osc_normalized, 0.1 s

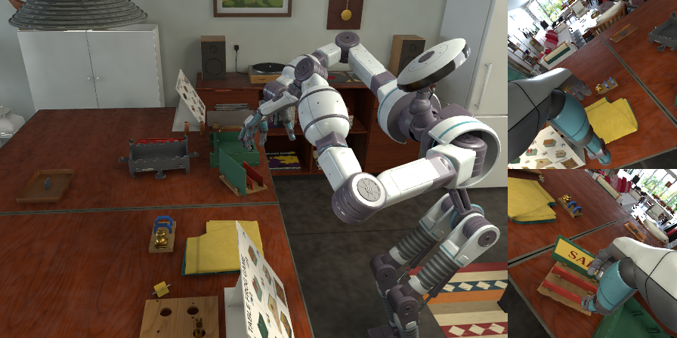R 674 -403 254, -2 0 -100, 94 34 -2, 47, tips 21 24 153, 34 92 154, 9 92 154. L 682 31 479, 0 0 -100, -100 0 0, 119, tips 22 14 152, 30 -130 154, 6 -130 154. Base. Camera 942 1367 1069, -13 -88 -47, -99 14 1

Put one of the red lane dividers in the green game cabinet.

[0.007, 0.009, -0.027, 0.001, 0.000, 0.007, 0.20, 0.000, 0.000, 0.000, 0.000, 0.000, 0.000, 0.000, 0.000, 0.000, 0.000, 0.000, 0.000, 0.000, 0.000, 0.000, -1.00, 0.000, 0.000, 0.000, 0.000, 0.000, 0.000, 0.000, 0.000, 0.000, 0.000, 0.000, 0.000]
